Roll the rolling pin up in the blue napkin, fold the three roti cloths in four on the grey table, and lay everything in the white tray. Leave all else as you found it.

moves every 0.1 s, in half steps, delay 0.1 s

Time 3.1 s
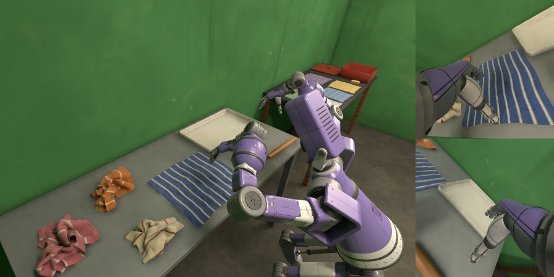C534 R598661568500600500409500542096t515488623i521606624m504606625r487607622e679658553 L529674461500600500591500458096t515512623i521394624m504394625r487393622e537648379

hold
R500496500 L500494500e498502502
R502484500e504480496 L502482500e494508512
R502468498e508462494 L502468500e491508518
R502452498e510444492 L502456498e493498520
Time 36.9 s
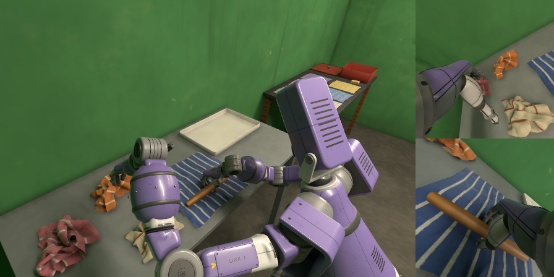C534 R513713459501600500426500567047t515516624i521578625m504579625r487579622e594698468 L448647394500600500586500449096t515512623i521394624m504394625r487393622e492638321

hold
hold
hold
R500492500 L506506502t500499500i500501500m500501500r500501500
R500480500 L512512504500502500500t500498501i500502501m500503500r500503500
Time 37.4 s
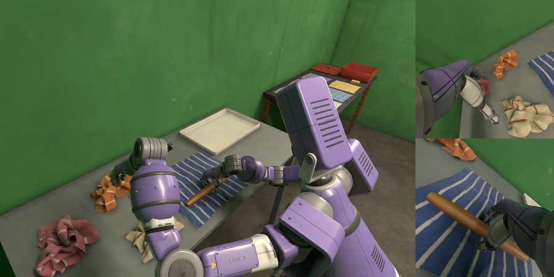C534 R513713459501600500426500567055t515512624i521582625m504582625r487583622e594698468 L448647394500600500586500449096t515512623i521394624m504394625r487393622e492638321

R500462500 L522524507500504500500t500495501i500503501m500502500r500504500
R502450500e481472515 L532532509500506498500t500495501i500505501m500502500r500502500
R502450500e481470517 L538540511500506498500i500503501r500504500
R504458502 L541544514500506500500t500491502i500505501m500503500r500506500
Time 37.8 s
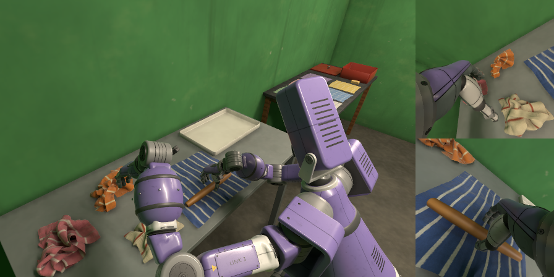C534 R513706459500600500426500567055t515512624i521582625m504582625r487583622e591695469 L453652395500600500585500447095t515507624i521398625m504396625r488397622e493639319

R508474502 L543548516500506500500t500497500i500502500r500502500
R512488502t500501500i500499500m500499500r500499500 L545546516500506500500t500496500i500503500m500505500r500505500
R522498507 L545546516500506498500i500502499m500505500r500505500
R530498509t500502500i500498500m500498500r500497500 L545546516t500497499i500503499m500507500
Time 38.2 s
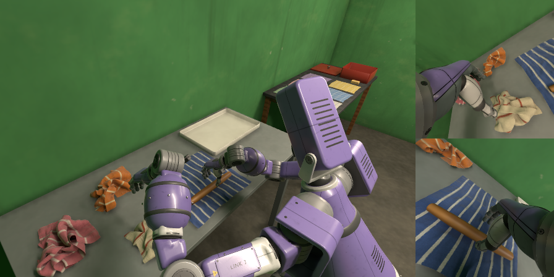C534 R515700460500600500426500567055t515512624i521582625m504582625r487583622e590692471 L461661398500600500582500443086t515502625i521402626m504399625r488401622e494642316

R538498511t500505500i500498500m500499500r500498500 L543548516500504500500t500497500i500503500r500505500
R543498514t500502500i500498500m500498500r500498500 L545546518500504500500t500496500i500505500m500505500r500505500
R549500516t500503500i500498500m500499500r500498500 L545546518500504500500t500495500i500505500m500505500r500505500
R551498516t501508500i500495500m500497500r500497500 L545548518500504500500i500504500m500505500r500505500
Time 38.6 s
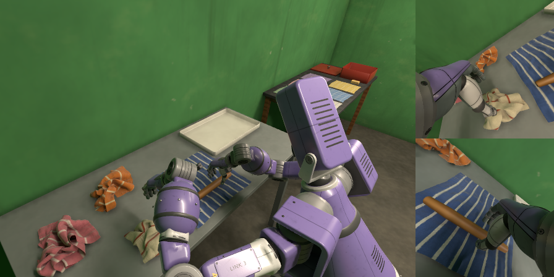C534 R522700462500600500426500567049t515515624i521580625m504580625r487580622e596694473 L470670402500600500581500441077t515498625i521407626m504406625r488409622e494645315

R553498516t500499500i500499500m500500501e545502520 L543548516500504500500t500496500i500505500m500505500r500505500
R553500518t500504500i500497500m500498500r500497500e551492528 L543546514500504498500t499496500i500505500m500505500r500505500
R551500516t499499500i500499500m500498500e555484534 L543546514500504498500t499496500i500505500m500505500r500505500
R547500516t500503500i500498500m500499500r500497500e555478534 L541546516500504500500t500496500i500505500m500505500r500505500
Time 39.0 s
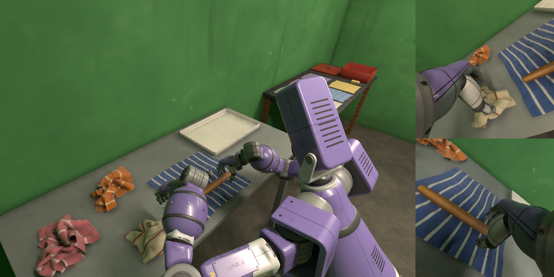C534 R533699466500600500426500567045t515518624i521577625m504579626r487577622e605694478 L479680405500600500579500439065t515493624i521413625m504413625r488415622e494647316

R547502516t500508499i500495499m500497499e559474534 L541550514500504500500t500496500i500505500m500505500r500504500
R547506516t500501500i500497500m500496500r500498500e561472532 L541550514500504500500t500496500i500505500m500505500r500505500
R547512516t500502500m500498500e565472531 L542550512500506500500t500496500i500505500m500505500r500504500
R547516518t500498501m500499501r500498500e571472527 L543550514t500496500i500505500m500505500r500505500e495516516
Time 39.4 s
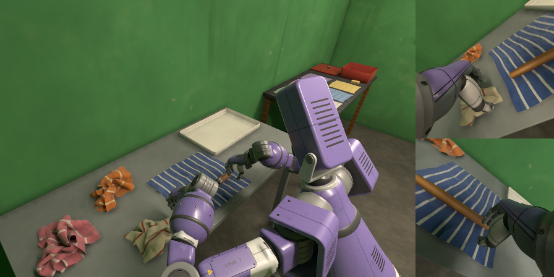C534 R542700469500600500426500567035t515524624i521572625m504575625r487575622e617690485 L488690408500600500577500437054t515488624i521419625m504419625r488420622e493651318

R547520518t500501500r500498500e571480515 L542548512500504500500t500496500i500505500m500505500r500504500
R549522518t500506499i500496499m500498499r500497500e576486507 L542550512500504500500t500496500i500505500m500505500r500505500
R547524516498502500500t500501500i500499500m500499500r500498500 L538548509500506498500t500496500i500505500m500505500
R543522516t500504500i500498500m500498500 L534542509t500496500i500504500m500504500r500503500
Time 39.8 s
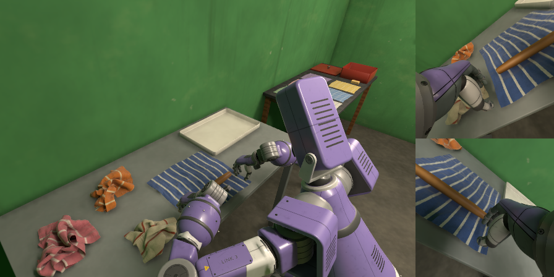C534 R552704473500600500426500567034t515524624i521572625m504574625r487572622e632685489 L496700410500600500575500434043t515484624i521426625m504425625r488426622e492655322

R532516513t500498500 L524530507500502500500t500496500
R520510509t500502500 L516520505500502500500t500498500m499500500
Rt500497500m500498500 L506510502t501491498i500505499m500503499
R502502500 L502504500t500498500i501500500m500501500
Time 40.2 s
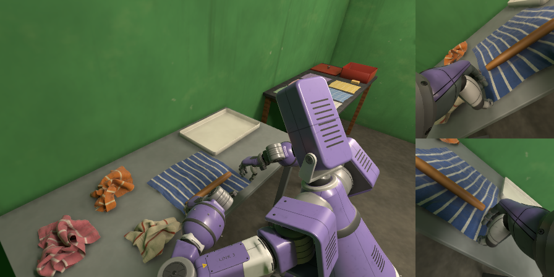C534 R559707475500600499427501568031t515525624i521570625m504572625r487571622e643683488 L502707412500600500574500432035t515479624i521429625m504429625r488429622e492659324

Ri500501500 Lt500495500i500503500m500502500
Lt499502501i500498501m500499501
Li500499500m500499500
R500502500 L500502500t500502500i500498500
R502506500 L500506500
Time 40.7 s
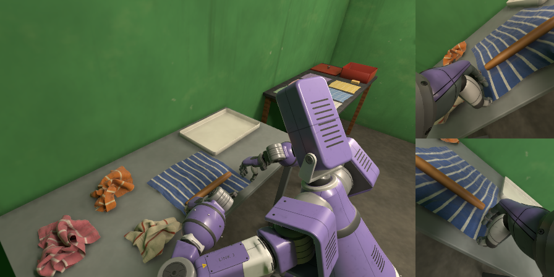C534 R559708475500600499427501568032t515523624i521571625m504571625r487571622e643683488 L502707412500600500573500432031t515476624i521431626m504430625r488429622e492659324

R502512500 L500514500
R502518500 L500518500
R502520500 L500520500
R502518498 L500518500
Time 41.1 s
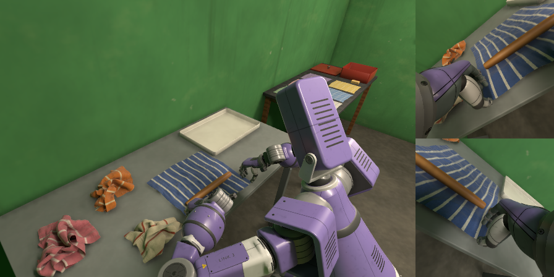C534 R559710475500600499427501568033t515523624i521571625m504571625r487571622e644684488 L502710412500600500573500432032t515477624i521430625m504429625r488429622e492660324

R502514498 L500514500
R502510500 L500510500
hold
hold
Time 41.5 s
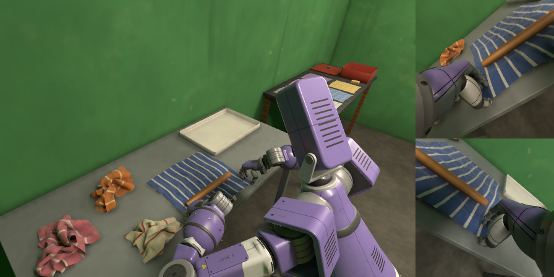C534 R560713475500600499427501568033t515523624i521571625m504571625r487571622e646684487 L502713412500600500573500432032t515477624i521430625m504429625r488429622e492661324

hold
L500502500
R500504500 L500504500
R498506500 L500506500
R498506500 L500506500
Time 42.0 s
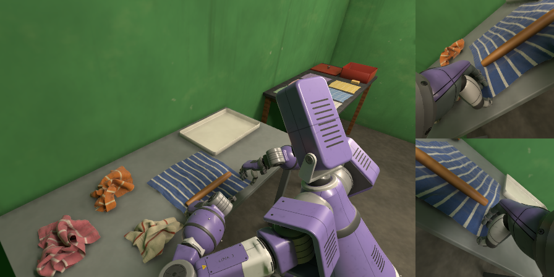C534 R560713475500600500427501568033t515523624i521571625m504571625r487571622e646685487 L502713412500600500573500432032t515477624i521430625m504429625r488429622e492662324

R500506498 L500506500
R500506498 L500506500
R500506500 L500506500
R500500500 L500500500
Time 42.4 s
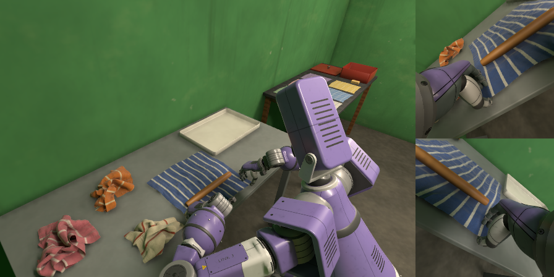C534 R560714475500600500427500568032t515523624i521571625m504571625r487571622e646685486 L502714412500600500573500432032t515477624i521430625m504430625r488429622e492662324

hold
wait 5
R500502500 L500502500
R500504500 L500504500
R500506500
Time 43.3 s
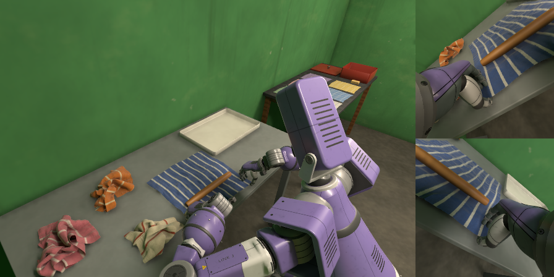C534 R560714475500600500427500568032t515523624i521571625m504570625r487571622e646685486 L502714412500600500573500432032t515477624i521430625m504430625r488429622e492662324

R500506500500500500500 L500506500
hold
Rt500502500i500499500m500498500r500498500 Lt500498500i500501500m500502500r500502500
R500506500t500504500m500499500r500495500 Lt501493499i500504499m500501500r500506500
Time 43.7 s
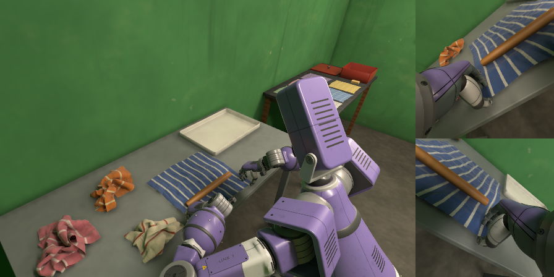C534 R560714475500600500427500568032t515523624i521570625m504570625r487571622e646685486 L502714412500600500573500432032t515477624i521430625m504430625r488429622e492662324

Rt501512497i500494499m500497499r500495500 Lt501484496i500508498m500503499
Rt502522494i500489497m500495498r500496500 Lt502479494i500511497m500505498
Rt502520494i500489497m500494498 Lt501488497i500507499m500504500r500502500
Rt502517494i500490497m500494499r500498500 Lt501490497i500507499m500504500r500502500
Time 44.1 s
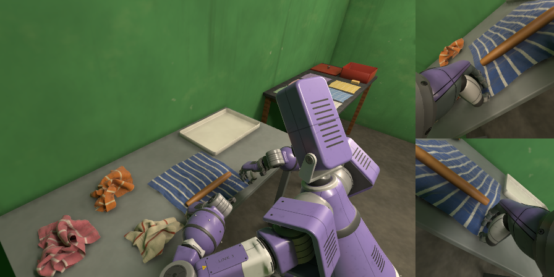C534 R560715475500600500427500568011t516538621i521563623m504566623r487566622e646685486 L502715412500600500573500432008t516460620i521439623m504434623r488435622e492662324

R500502500t501508498i500494499m500496500r500497500 L500502500t498513505i500494503m500498502r500499500
Rt498483507i500508504m500503503r500501500 L498504500t498511504i500495502r500502500
R500504502t498487506i500506503m500504503r500498500 L498506500t498512504i500495502m500499502r500501500
Rt499498502i500501501m500500501r500496500 Lt500502501i500498501m500499501r500505500
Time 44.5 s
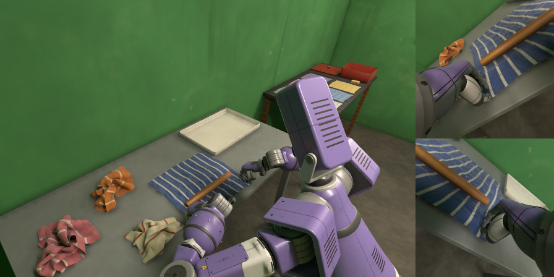C534 R560715475500600500427500568006t516539622i521559624m504562623r487564622e646685486 L502715412500600500573500432012t515465623i521440624m504436624r488436622e492662324

R498508502t499491502i500504502m500501502r500499500 L498506500t500497499i500501500m500500501
R498506502t499489502i500505502 Lt501492498i500503499m500501500
Rt499492502i500503502m500501502r500501500 L498506500t501491498i500504499m500502500r500502500
Rt500499501i500503501m500502501r500496500 Lt501486495i500507498m500504499
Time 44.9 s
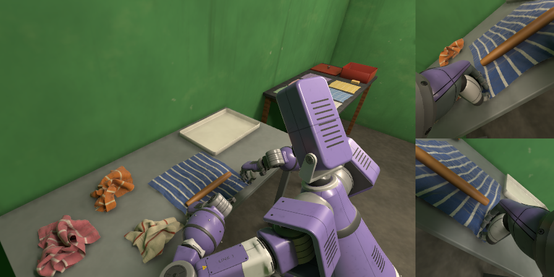C534 R559714475500600500427500568010t515534623i521559624m504561624r487563622e646685486 L502715412500600500573500432006t516461622i521442624m504437624r488440622e492662324

R500506500t500506499i500500499m500501500 L500504500t501488495i500507498m500504499
Rt501510498i500498499m500499500r500496500 L500504500t500494498i500505499r500502500
R500504502t501507498m500499500 L500506500t499514504i500494502m500498502r500497500
Ri500499500 Lt499514505i500493503
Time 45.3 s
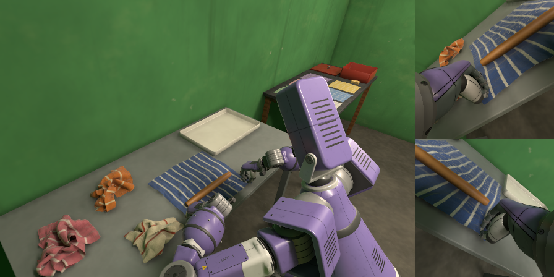C534 R559715475500600500427500568003t516541622i521558624m504560624r487558622e646685486 L502715412500600500573500432000t516454620i521445623m504441623r488442622e492662324

R500500500r500499500 L500500500500500500500i500491503
Lt500507502i500491503
Lt500506501i500492502m499498501
Lt500506501i500493501
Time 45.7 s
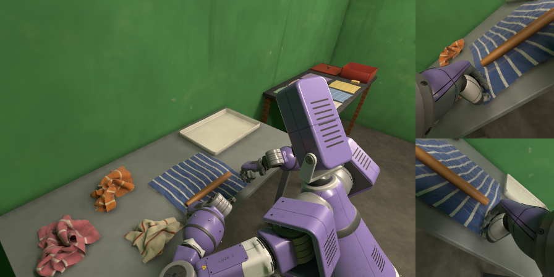C534 R559715475500600500427500568001t516542622i521557624m504560624r487557622e646685486 L502714413500600501573501432010t515464624i521440625m504439625r488438622e492662324

Li500493501m500498501
Rt499497501i500501500m500501500
Ri500501501 Lt500501500i500498500m500499500r500502500
R500504500t499496502i500502501m500501501r500501500 Li501500501m500500501r500501500
Rt499494502i500502501r500503500 Lt500497500i500502500m500501500r500505500
Rt500493502r500504500 L500506500t501492498i500505499m500502499
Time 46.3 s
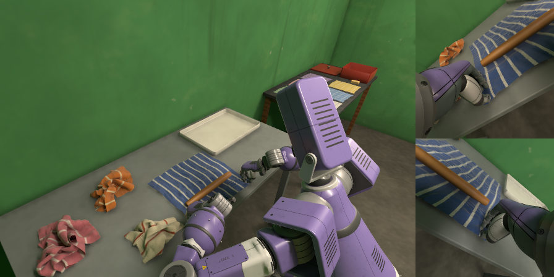C534 R559715475500600500427500568004t516540622i521558624m504561624r487557622e646685486 L502714413500600501573501432014t515467624i521437625m504438625r488439622e492662324

R500506500i500503501 Lt501487496i500508497m500504498
Rt500494501 Lt501492497i500505498m500503499r500502500
R500506500t500497501r500499500 Lt500496499i500503499
Rt500502500i501500500r500495500 L500504500t500495498i500503499m500502499
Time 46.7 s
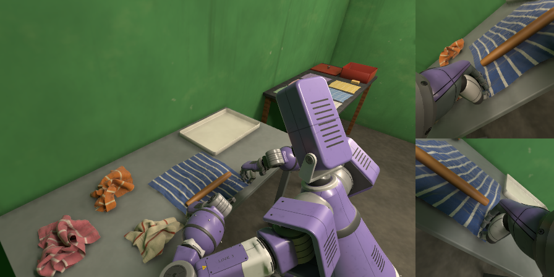C534 R559714475500600500427500568008t515536624i521559625m504560625r487561622e646685486 L502715413500600501573501432000t516457621i521444624m504442624r488443622e492663324

Rt501508498i500497499m500499500 Lm500502500
R500504500t501513496i500494498m500497499 L500506500
Rt501510496 Lt500498500r500501500
R500504500t500504499i500498500r500499500 Lt500499500i500501500
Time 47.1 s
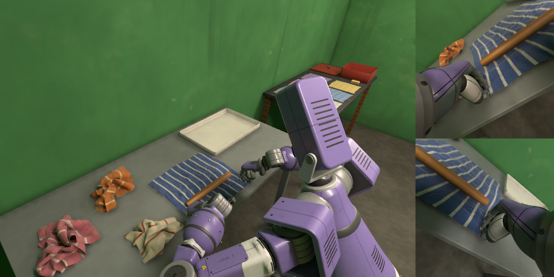C534 R559715475500600500427500568001t516542622i521557624m504559624r487556622e646685486 L502715413500600501573501432000t516455621i521445623m504443624r488444622e492663324

Rt500501500m500499500 Lt500500501
R500506500t500500501i500499500 Lt500501501i500499501m500500501r500501500
Rt500499500r500499500 Lt500502501m500499501
Rt500498501i500501501m500500501 Lt500503501i500498501
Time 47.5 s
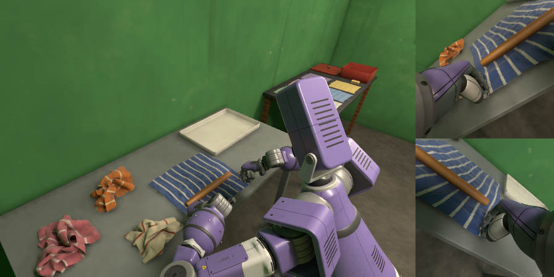C534 R559715475500600500427500568000t516542622i521556624m504558624r487555622e646685486 L502715413500600501573501432000t516458622i521445624m504444624r488446622e492663324

Rt499498501i500501501 Lr500501500
Rt499497501r500501500 L500506498
Rt499495502m500499501r500503500 Lt500499500i500500501m500500501
Rt499500500i501500500m500500501r500498500 Lt501493498i500503499m500502500
R502506500t500506498i500497499m500499500 Lt501487495i499506498m500504499
Rt500509497i500495498m500498499 L500506498t501489496r500501500
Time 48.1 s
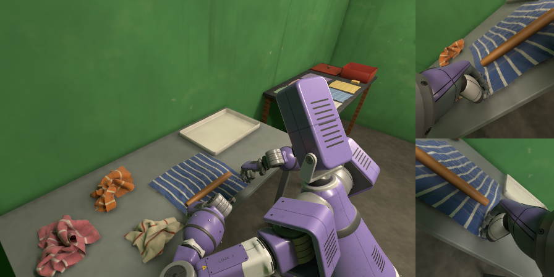C534 R559714475500600500427500568001t516541623i521556625m504557625r487555622e646685486 L501715413500600501573501432000t516456622i521446624m504444624r488446622e492663324

Rt501509497 Lt501490496i500506498m500504499
R500504500t501512496i499493498m500497499 Lt502490495i500507497
Rt502514494i499491497m500496499 Lt502486493i500510496m500504498r500501500
R500506500t503518491i499488495m500495498 Lt503483492i499512495m501505498
